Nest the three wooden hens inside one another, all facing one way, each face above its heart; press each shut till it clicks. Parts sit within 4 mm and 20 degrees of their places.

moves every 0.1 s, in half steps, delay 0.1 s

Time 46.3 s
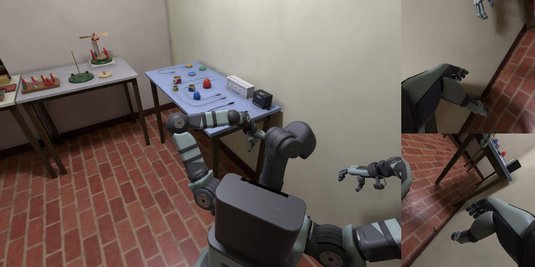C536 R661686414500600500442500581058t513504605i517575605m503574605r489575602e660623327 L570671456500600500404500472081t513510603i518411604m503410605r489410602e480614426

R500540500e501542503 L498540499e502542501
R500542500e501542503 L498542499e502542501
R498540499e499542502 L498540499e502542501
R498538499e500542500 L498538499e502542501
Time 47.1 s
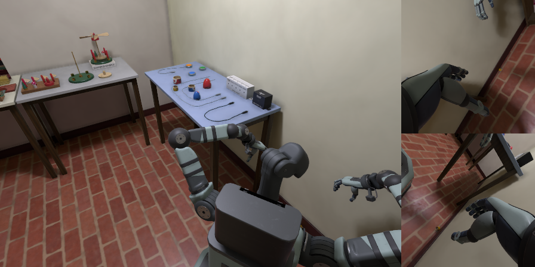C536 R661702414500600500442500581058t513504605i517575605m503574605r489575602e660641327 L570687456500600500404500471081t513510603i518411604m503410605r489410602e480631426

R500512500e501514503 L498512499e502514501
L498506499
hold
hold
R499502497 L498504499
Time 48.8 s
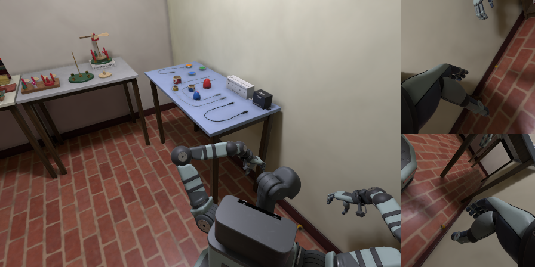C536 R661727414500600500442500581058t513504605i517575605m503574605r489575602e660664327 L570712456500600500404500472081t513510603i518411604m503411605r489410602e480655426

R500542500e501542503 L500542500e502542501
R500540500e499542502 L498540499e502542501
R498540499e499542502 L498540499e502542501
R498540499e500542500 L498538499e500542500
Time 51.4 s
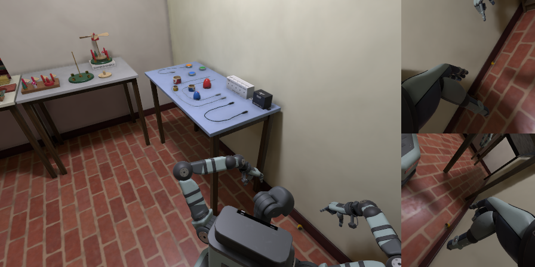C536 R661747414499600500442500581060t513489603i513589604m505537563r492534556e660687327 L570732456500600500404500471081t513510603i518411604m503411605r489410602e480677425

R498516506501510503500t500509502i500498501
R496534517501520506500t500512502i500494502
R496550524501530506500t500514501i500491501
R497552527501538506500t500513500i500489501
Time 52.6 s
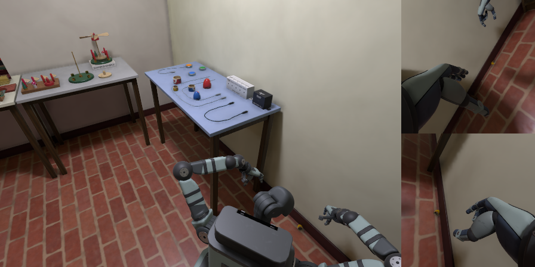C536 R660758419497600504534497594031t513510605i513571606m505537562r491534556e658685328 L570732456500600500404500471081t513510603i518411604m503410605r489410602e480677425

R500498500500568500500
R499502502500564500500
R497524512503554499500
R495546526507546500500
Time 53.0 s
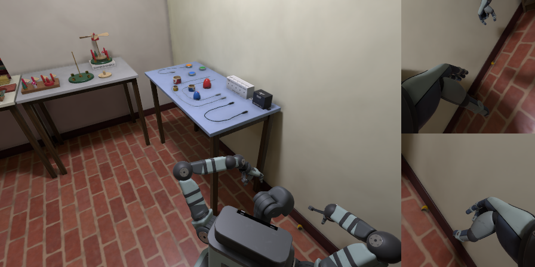C536 R660758420500600505574497568032t513509605i513570606m505537562r492534556e647674340 L570732456500600500404500471081t513510603i518411604m503410605r489410602e480677425

R495574537507542500500e481518621
R494592546507542500500
R493602551507540500500
R493600551508540498500
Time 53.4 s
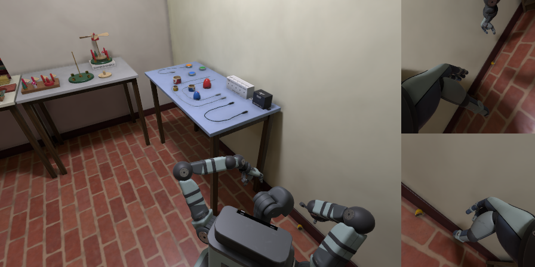C536 R659775428502600509590494543032t513509604i513570606m505537562r492534556e642677365 L570732456500600500404500471081t513510603i518411604m503411605r489410602e480677425

R492604552507540497500
R491604551508540495500
R491604551508540495500
R492602552508540495500
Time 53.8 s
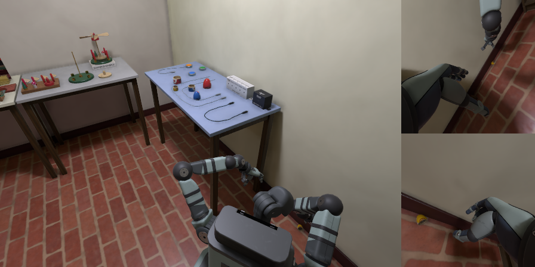C536 R657797439507599513599491515032t513509604i513570606m505537562r492534556e634694392 L570732456500600500404500471081t513510603i518411604m503411605r489410602e480677425

R493602551507540497500
R492602549505540496500
R494592546506538494500
R494582539506538494500
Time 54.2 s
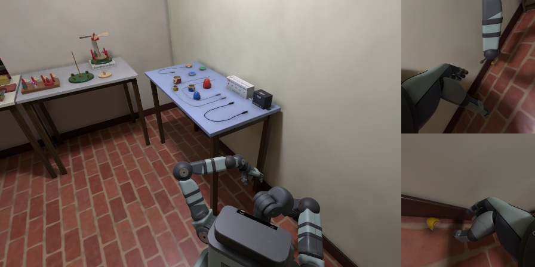C536 R656819449514598513598488485032t513509604i513570606m505537562r492534556e625719408 L570732456500600500404500471081t513510603i518411604m503411605r489410602e480677425

R496564528506534494500
R496546521506526494500
R497522512
hold
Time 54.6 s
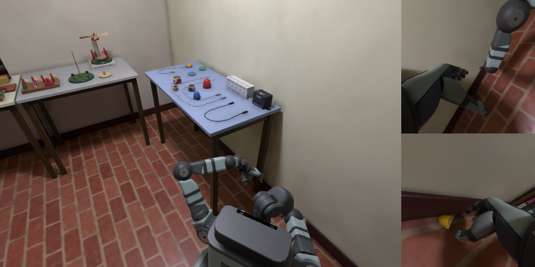C536 R655832455520597512592486463032t513509604i513570606m505537562r492534556e614745411 L570732456500600500404500471081t513510603i518411604m503410605r489410602e480677425

R502496501501500498500
hold
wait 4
R503498499
hold
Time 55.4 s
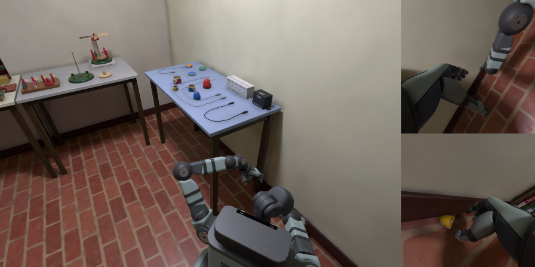C536 R655832455521597513592485463032t513509604i513570606m505537562r492534556e612747411 L570732456500600500404500471081t513510603i518411604m503410605r489410602e480677425

hold
hold
R510512495504494498500
R520526491508488495500
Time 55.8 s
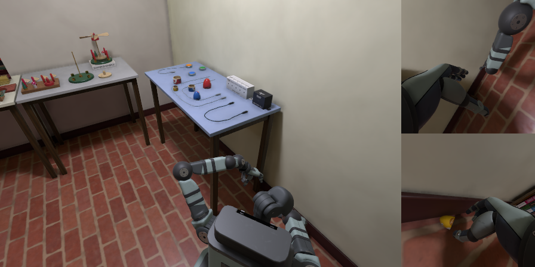C536 R656832455521597513592485464032t513509604i513570606m505537562r492534556e612747411 L570732456500600500404500471081t513510603i518411604m503411605r489410602e480677425

R522534488510484495500
R521534490510486495500
R516540501507492497500
R509544515503496499500
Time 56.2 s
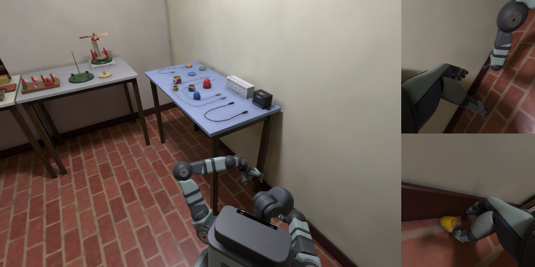C536 R660839453523595521594483472032t513509604i513570606m505537562r492534556e617748410 L570732456500600500404500472081t513510603i518411604m503410605r489410602e480677425

R502538518
R500526514
R500512507
hold
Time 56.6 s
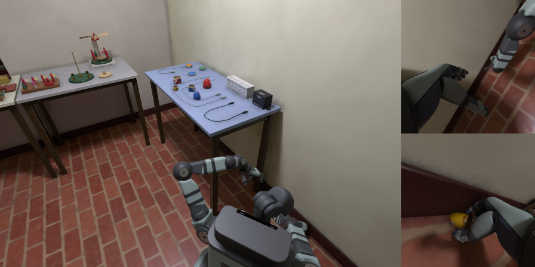C536 R661846457523595522595484472032t513509604i513570606m505537562r492534556e614760408 L570732456500600500404500471081t513510603i518411604m503411605r489410602e480677425

hold
R501502503t500502500i500499500
R499506504t500505500i500496500
R498506503i500495500
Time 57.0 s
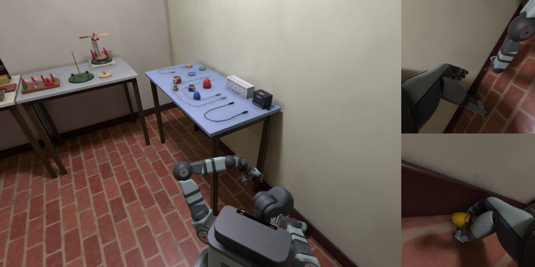C536 R661847457523595522595484472030t513509604i512568606m505537562r492534556e613762407 L570732456500600500404500471081t513510603i518411604m503410605r489410602e480677425

Rt500505500i500495500
Rt500504500i500494500
Rt500504500i500494500
Rt500504500i500493500
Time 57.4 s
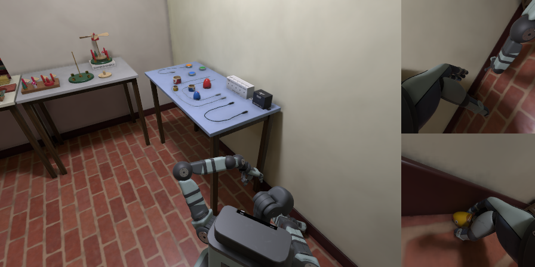C536 R661847458523595522595484472023t513514605i513562606m505537562r492534556e612764406 L570732456500600500404500471081t513510603i518411604m503410605r489410602e480677425

Rt500505500i500493500
Ri500493500
Ri500495499
Rt500508498i501492497m500500498r500500498
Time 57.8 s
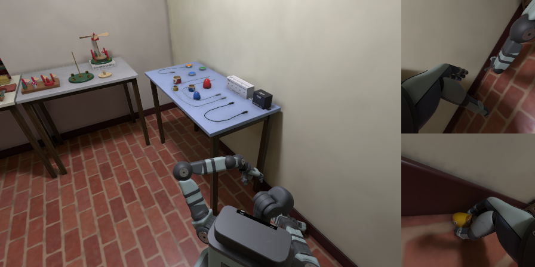C536 R661847457523595522595484472018t513515605i512556606m505537562r492534556e612764406 L570732456500600500404500471081t513510603i518411604m503411605r489410602e480677425

Rt501512497i502490496m500500497
Rt500508498i501494498r500500497
R499492497t500501500i500499500m500500497
R496486495t500500501i500500501m500500497r500500498
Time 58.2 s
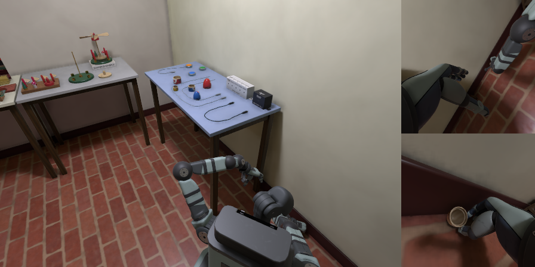C536 R661848457523595522595484472005t513524603i514548603m505537560r492534553e612764406 L570732456500600500404500472081t513510603i518411604m503410605r489410602e480677425

R490472493t499498502i499504502m500500503r500500503
R483460486t499502501i499501502
R475438472t500504501i500499501
R471434464t500505500i500496500e529408514
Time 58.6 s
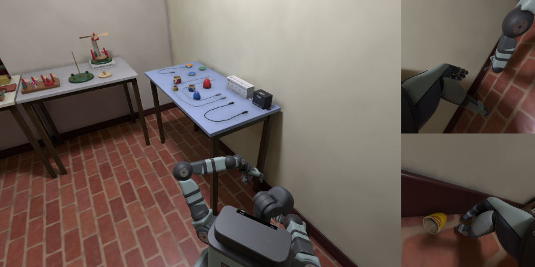C536 R658841455523595522595483473008t513524604i513551606m505537562r492534555e615754409 L570732456500600500404500472081t513510603i518411604m503411605r489410602e480677425

R479456477t500505500i501494500e518448505
Rt500505500e507490500
Rt500505500i501495500
Rt500505500i501496499
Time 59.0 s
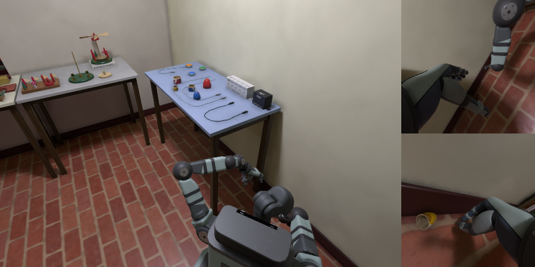C536 R655834451523595522595484473000t513529605i514545606m505537562r492534556e619742411 L570732456500600500404500471081t513510603i518411604m503410605r489410602e480677425

Rt500505500i500497499
R498498499498496499500t500498500i499506500
R496494499492492497500t500493500i499510500
R493490500484486495500t500491500i499511500
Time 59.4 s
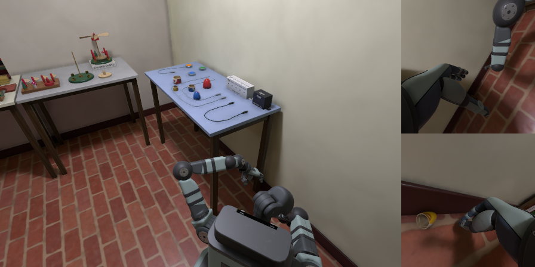C536 R654833451523595522595483475000t513532605i514546605m505537562r492534556e619742411 L570732456500600500404500471081t513510603i518411604m503411605r489410602e480677425

R490488501479478491500i499507500
R487490501476474489500
R485490505473474490500
R485492509473474490500
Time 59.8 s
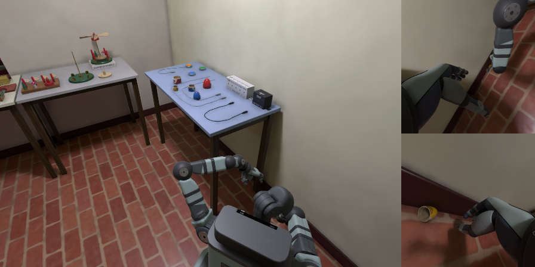C536 R652832451526596510596474493009t513524605i513554605m505537562r492534556e615741412 L570732456500600500404500471081t513510603i518411604m503410605r489410602e480677425

R485494512475474491500e482514502
R485498512473474490500e485516497
R489498514475474491500e486518500
R487500516476474489500e482520498
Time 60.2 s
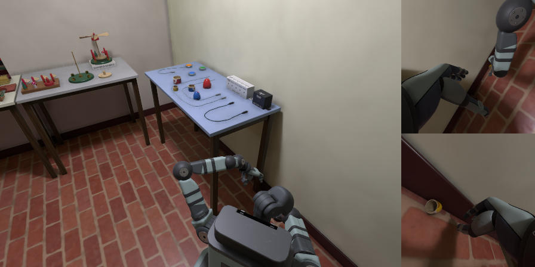C536 R649831453532595497593469517009t513524605i513554605m505537562r492534556e611743412 L570732456500600500404500472081t513510603i518411604m503411605r489410602e480677425

R489502514476474489500e485522497
R489502514473474490500e488524497
R490502515473474490500e492522495
R492504516475472491500e494524498
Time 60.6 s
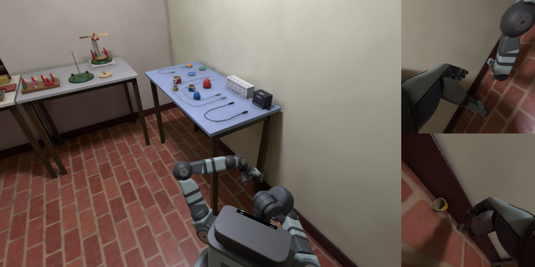C536 R647831456540590487586468540009t513524605i513554605m505537562r492534556e608747412 L570732456500600500404500471081t513510603i518411604m503411605r489410602e480677425

R492506516475472491500e495524497
R492506516476474489500e494526494
R491506513474474488500e493524493
R491508513473474490500e495524492
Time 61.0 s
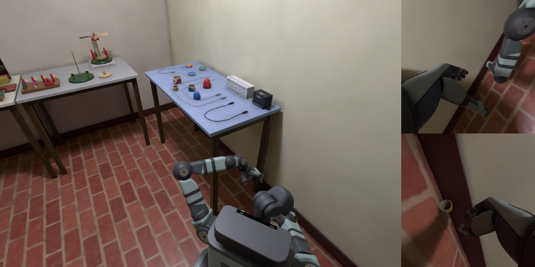C536 R646832460550584479573471561009t513524605i513554605m505537562r492534556e607751411 L570732456500600500404500472081t513510603i518411604m503411605r489410602e480677425

R495508516475474491500e497522493
R496510514475474491500e497522493
R493510515473472490500e497520493
R494510513473472490500e501520496
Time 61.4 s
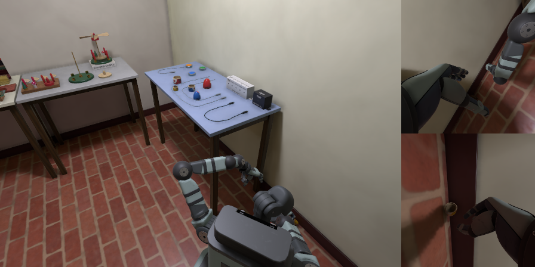C536 R645834462560576474558480579009t513524605i513554605m505537562r492534556e606756409 L570732456500600500404500472081t513510603i518411604m503410605r489410602e480677425

R497512512476474489500e497518493
R498512513476474489500e500518493
R497512512475474491500e503516495
R499512509473474490500e506512494
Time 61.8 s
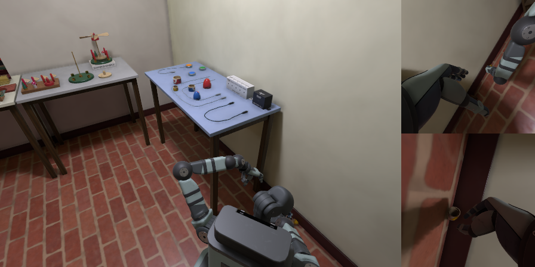C536 R645836465571566474541493591009t513524605i513554605m505537562r492534556e605760408 L570732456500600500404500471081t513510603i518411604m503410605r489410602e480677425

R499512509473474490500e506512494
R501514510475474491500e506512494
R502514508475472491500e508508498
R503514507473472490500e511508498
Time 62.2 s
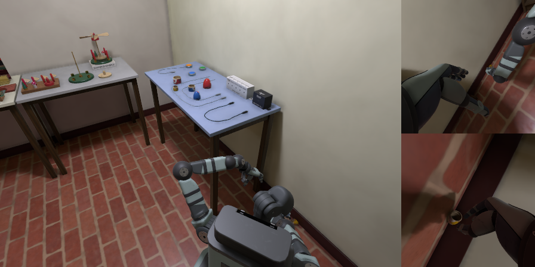C536 R645839468579556477522509597009t513524605i513554605m505537562r492534556e606762407 L570732456500600500404500471081t513510603i518411604m503410605r489410602e480677425

R501516506473474490500e515510495
R502516504475474491500e514512497
R504516505476474489500e509508494
R505512503478476490500
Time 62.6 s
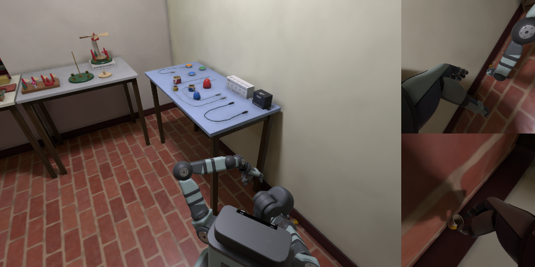C536 R646842469587546483505526596009t513524605i513554605m505537562r492534556e609764406 L570732456500600500404500471081t513510603i518411604m503410605r489410602e480677425

R503510502483482494500
R502504501491490496500
hold
hold
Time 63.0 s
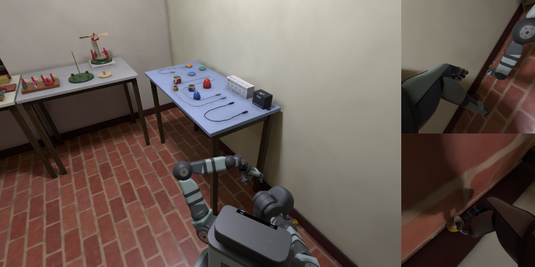C536 R647844470591541488496536593009t513524605i513554605m505537562r492534556e610765406 L570732456500600500404500472081t513510603i518411604m503411605r489410602e480677425

hold
R506496499
R514496497
R524498492
R526502489
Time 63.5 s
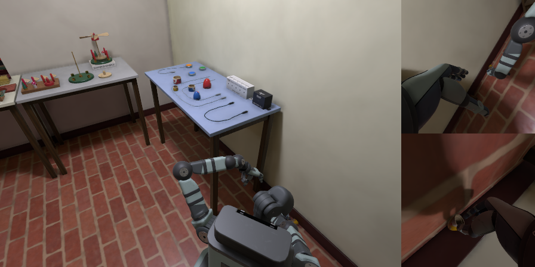C536 R648844469591541488496536593009t513524605i513554605m505537562r492534556e611764406 L570732456500600500404500472081t513510603i518411604m503410605r489410602e480677425

R525504487
R518506490
R512502493
R508500495
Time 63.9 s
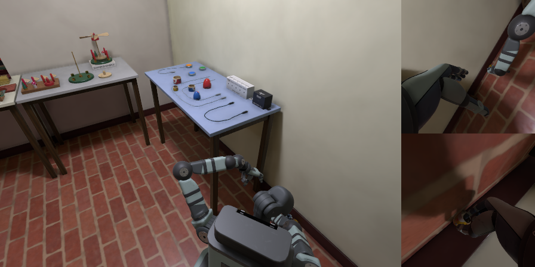C536 R653845467591541488496536593009t513524605i513554605m505537562r492534556e615763406 L570732456500600500404500472081t513510603i518411604m503411605r489410602e480677425

hold
hold
hold
Rt500506500i500497500
Rt500507500i501495500
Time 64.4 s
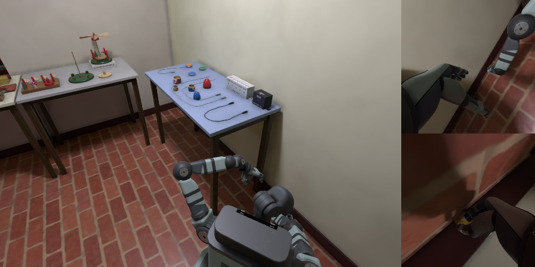C536 R653845467591541488496536593009t513524605i513554605m505537562r492534556e616763406 L570732456500600500404500471081t513510603i518411604m503411605r489410602e480677425

Rt500507500
Rt500506499i501495500
Rt500501499i500495500
Ri500495500
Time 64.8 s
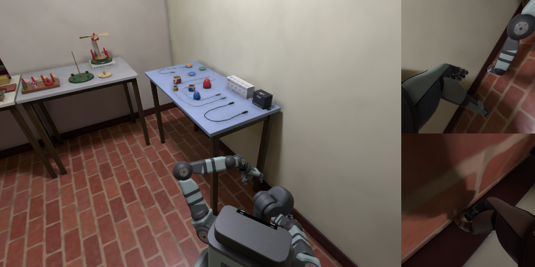C536 R653845467591541488496536593000t512531605i514548606m505537562r492534556e616762406 L570732456500600500404500472081t513510603i518411604m503411605r489410602e480677425

Ri500495500
Rt500503499i500498499
Rt501507498i501495497m500500498r500500498
Rt501509497i501493496m500500497
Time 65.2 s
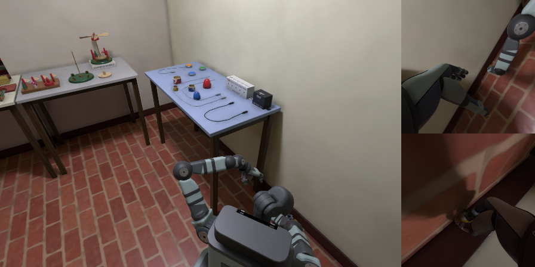C536 R653845467591541488496536593000t512531604i514544606m505537562r492534556e616762406 L570732456500600500404500471081t513510603i518411604m503410605r489410602e480677425

Rt501508498r500500497
Rt501509498i501493497m500500497
Rt501508498r500500498
R498496499i501492498m500500497r500500498
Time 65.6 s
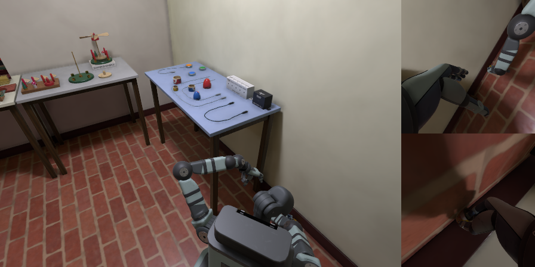C536 R653845467591541488496536593000t512533604i514544605m505537559r492534553e616763406 L570732456500600500404500471081t513510603i518411604m503411605r489410602e480677425

R497490498
R494480494m500500497r500500498
R488468490
R482450476m500500498r500500498
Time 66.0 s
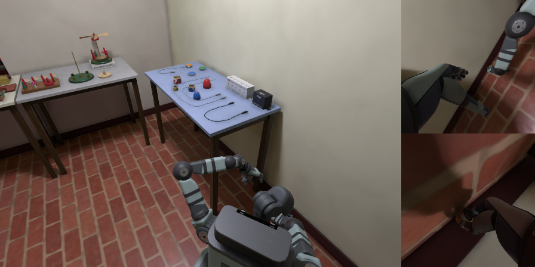C536 R652842466591541489495536593000t512533604i514544606m505537555r492534550e617760407 L570732456500600500404500472081t513510603i518411604m503410605r489410602e480677425

R478432457
R480420439m500501498r500501498
R485418428
R491420422e526420500
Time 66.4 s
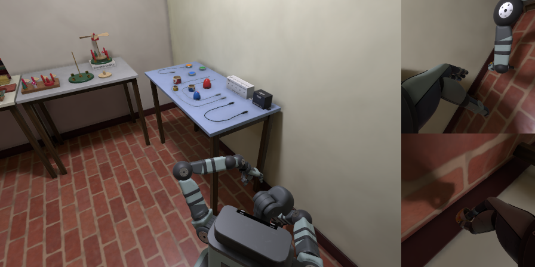C536 R648828457591541489495536593000t512533604i514544606m505538553r492535548e624745409 L570732456500600500404500472081t513510603i518411604m503410605r489410602e480677425

R500422416e504412501
R507432419497502501500r500501499e488412500
R512446429e477426499
R509466453e477452499
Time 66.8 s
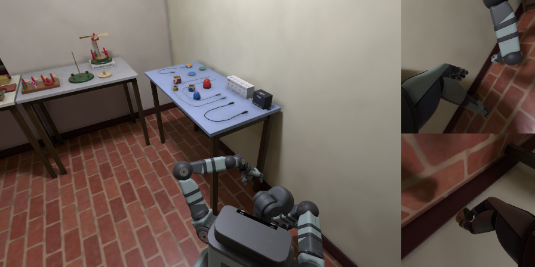C536 R648813440591541490494536593000t512533604i514544606m505538553r492536547e626727409 L570732456500600500404500471081t513510603i518411604m503410605r489410602e480677426

R505484477e486478500
R502496494500502500500
hold
R500500500
